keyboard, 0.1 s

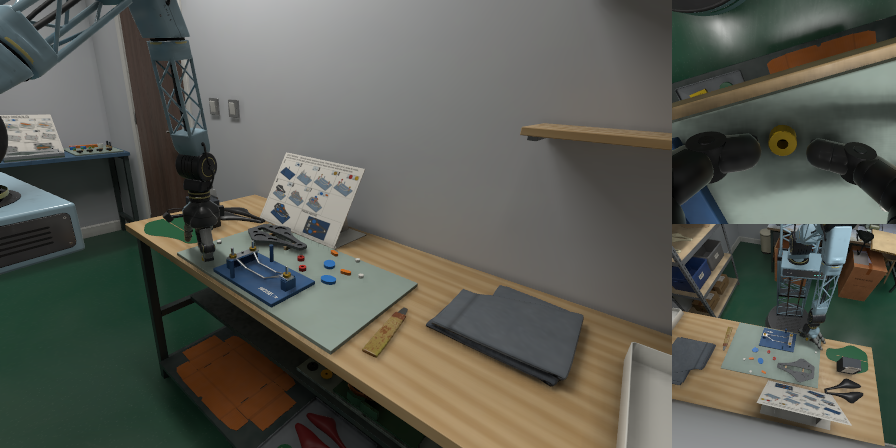R -383 486 960, -1 100 0, -51 0 86, 33, tips 0 -29 158, 30 124 157, 0 27 160, -30 124 157. Base. Camera 514, 1 36 93, 100 -4 0

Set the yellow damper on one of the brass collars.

> f1 x9
